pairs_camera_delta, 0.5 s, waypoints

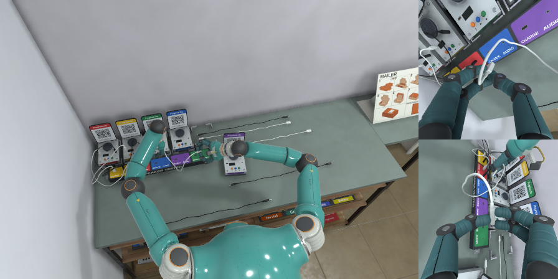R -52 65 1423, -78 11 62, -20 -98 -7, 4, tips 0 -4 128, 12 17 130, -12 17 130. L -274 74 1481, -21 54 82, 88 47 -9, 0, tips 0 6 145, 12 -10 146, -12 3 142. Base. Camera 1388, -1 -59 -80

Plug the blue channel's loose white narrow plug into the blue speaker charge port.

R: position x=-35 y=+4 z=+22 rotation rx=+0.1 ry=+0.0 rz=+0.1 grip=-4 thumb thumb_x=+0 thumb_y=+3 thumb_z=-1 index index_x=+0 index_y=-3 index_z=-1 middle middle_x=+0 middle_y=-3 middle_z=-1 | L: position x=-14 y=+17 z=+50 rotation rx=-6.7 ry=-2.7 rz=+13.0 thumb thumb_x=+0 thumb_y=-23 thumb_z=-12 index index_x=+0 index_y=+31 index_z=-19 middle middle_x=+0 middle_y=+13 middle_z=-9 | base forward=+0 left=+0 turn_left=+0.0
